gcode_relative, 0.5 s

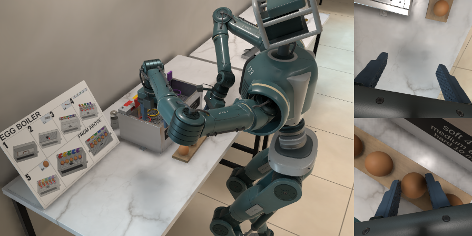R 309 -28 49, 31 25 -92, 61 -79 -1, 41. L 402 267 222, 0 -1 -100, -99 14 -1, 80. Base. Camera -84 1220 1005, 31 -75 -59, -92 -38 -1

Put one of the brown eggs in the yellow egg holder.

T1 G91 G1 X2.0 Y0.9 Z32.9 A0.0 B0.0 C-0.5 S35.9
T2 G91 G1 X-0.8 Y2.1 Z-0.3
